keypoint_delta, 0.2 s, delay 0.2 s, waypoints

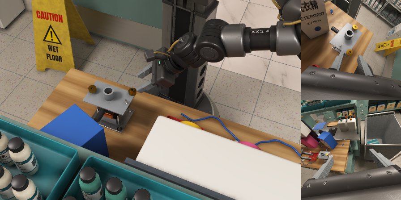R -452 544 982, -11 58 -81, -99 1 14, 110. L -32 809 698, -66 74 12, 4 -13 99, 42. Camera 972, -1 79 61, 100 1 0

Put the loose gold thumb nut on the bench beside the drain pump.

R500501500 L513510498502501501483484502
